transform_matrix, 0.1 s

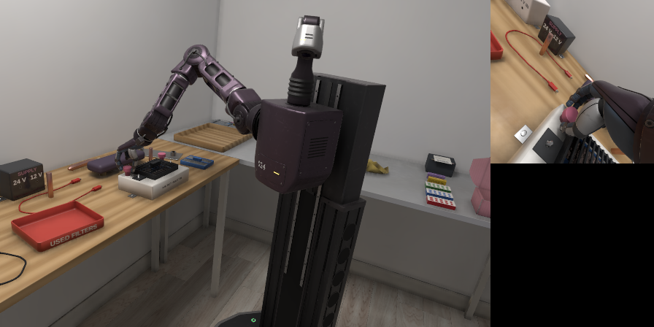R 346 -468 82, 0 0 -100, 60 -80 0, 29, tips 12 19 105, 21 59 105, 5 62 105, -8 36 47, -18 35 42. Base. Camera 712 639 543, -58 -74 -34, -80 59 11
matrix: 0.797 0.604 0.000 0.346 0.604 -0.797 0.005 -0.468 0.003 -0.003 -1.000 0.082; gripper: 0.029; thumb: 0.012 0.019 0.105; index: 0.021 0.059 0.105; middle: 0.005 0.062 0.105; ring: -0.008 0.036 0.047; little: -0.018 0.035 0.042
base: 0.000 0.000 0.000

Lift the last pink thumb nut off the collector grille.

matrix: 0.796 0.606 0.001 0.346 0.606 -0.796 0.004 -0.468 0.003 -0.003 -1.000 0.082; gripper: 0.041; thumb: 0.013 0.013 0.105; index: 0.021 0.066 0.105; middle: 0.005 0.066 0.105; ring: -0.008 0.034 0.052; little: -0.018 0.034 0.045
